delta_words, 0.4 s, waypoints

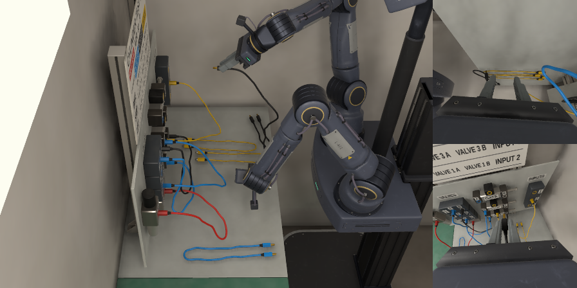R 27 1001 1348, -73 68 9, 13 1 99, 13. L 119 1376 1227, -4 70 71, -100 -8 3, 39. Base. Camera 1466, 0 71 71, 100 0 0

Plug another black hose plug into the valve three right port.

R right 0 close 13
